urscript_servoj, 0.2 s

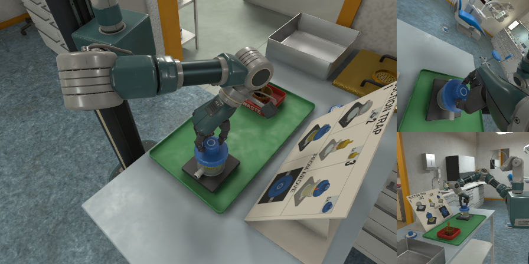R joints 131 30 -127 94 -57 113 -2, 466 -186 119, 0 1 -100, -63 -77 -1, 21, tips 15 22 124, 16 71 125, 7 45 63, -10 42 56, -22 42 51. Torso joints 550. Camera 630 -552 662, -30 56 -77, 90 44 -4
servoj([2.2852, 0.5164, -2.2134, 1.6435, -0.9866, 1.9731, -0.0393])
rq_move(199)
set_thumb([0.015, 0.022, 0.124])
set_index([0.016, 0.071, 0.125])
set_middle([0.007, 0.045, 0.063])
set_ring([-0.010, 0.042, 0.056])
set_little([-0.022, 0.042, 0.051])
set_torso([0.550])

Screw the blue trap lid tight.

servoj([2.2823, 0.5220, -2.2107, 1.6435, -0.9797, 1.9726, -0.0260])
rq_move(203)
set_thumb([0.016, 0.022, 0.124])
set_index([0.016, 0.073, 0.125])
set_middle([0.007, 0.044, 0.063])
set_ring([-0.009, 0.042, 0.057])
set_little([-0.021, 0.041, 0.051])
